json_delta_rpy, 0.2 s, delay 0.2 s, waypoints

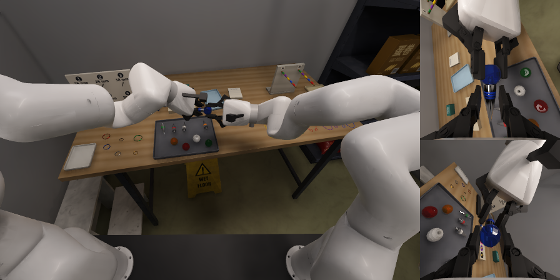R 546 -11 178, 17 98 -4, 46 -4 89, 33. L 549 48 188, 38 -56 -74, -84 13 -53, 30. Camera -24 0 644, 66 0 -75, -1 -100 0

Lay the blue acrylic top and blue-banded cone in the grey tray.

{"right": {"position": {"x": 0.3, "y": 0.0, "z": 0.0}, "rotation": {"roll": 0.1, "pitch": 0.0, "yaw": -0.1}, "grip": 0.00}, "left": {"position": {"x": -3.0, "y": -7.6, "z": 5.0}, "rotation": {"roll": 18.0, "pitch": -5.3, "yaw": 10.9}}}
